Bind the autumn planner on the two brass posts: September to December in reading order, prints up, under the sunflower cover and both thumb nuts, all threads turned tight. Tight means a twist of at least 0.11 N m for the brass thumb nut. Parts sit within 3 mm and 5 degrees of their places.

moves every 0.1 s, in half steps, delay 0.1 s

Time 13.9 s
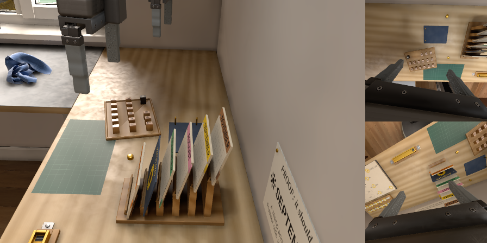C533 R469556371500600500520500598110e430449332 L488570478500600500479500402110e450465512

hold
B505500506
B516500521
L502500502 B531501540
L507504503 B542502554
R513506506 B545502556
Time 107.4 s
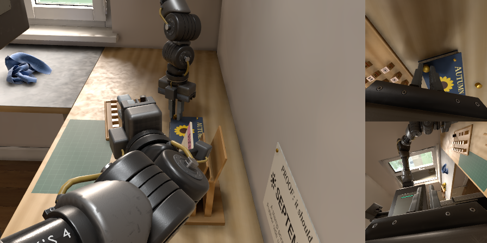C533 R477570374461500592500600500016e455547264 L500643479500600500586500449017e476529515

L500498500500442500509
L500498500500410500500
L500498500500394500500
L500500498500384500500
L498500498500380500500
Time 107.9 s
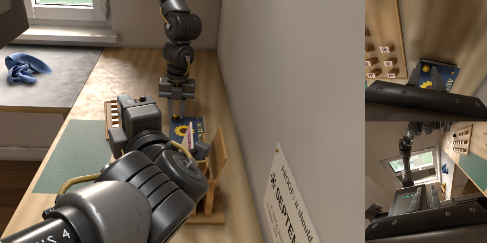C533 R477570374461500592500600500016e455547264 L500642479500600500598500518026e474533518

L498500500500380500500e491516507
L498498500500378500500
L500500500500380500500
L500500500500378500500
L500500500502378500500
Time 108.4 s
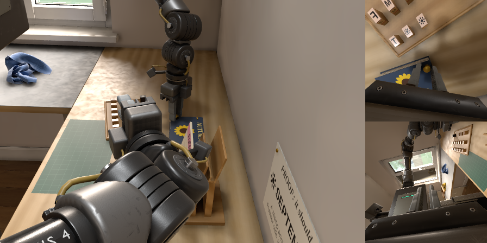C533 R477570374461500592500600500016e455547264 L500642479500600499537500593026e471537520

L500500500500378500500
L500500500500380500500
L500500500500380500500e492514503
L500500500500378500500
L500500500500380500500
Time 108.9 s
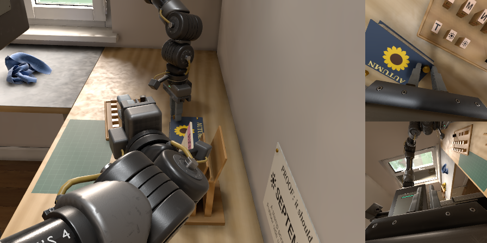C533 R477570374461500592500600500016e455547264 L500642479500600500440500580026e468542521

L500500500500378500500
L500498500500378500500
L498498500500380502500
L498500500500380502500e494512499
L500500500500380500500
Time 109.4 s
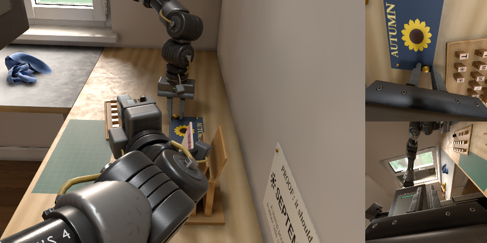C533 R477570374461500592500600500016e455547264 L500642479500600500400500492026e466547522

L500500500502378500500
L500500500500378500500
L500500500500378500500
L500500500500378500500e498504500
L500500500500382500500e504496499
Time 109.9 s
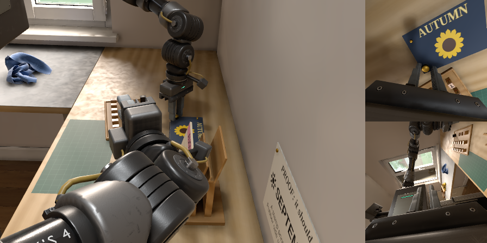C533 R477570374461500592500600500016e455547264 L500642479500600500455500411026e464550522

L500498500500398500500
L498500500500422500474
L500500500500464500500
L500500500500504500500
L500500498500518500500
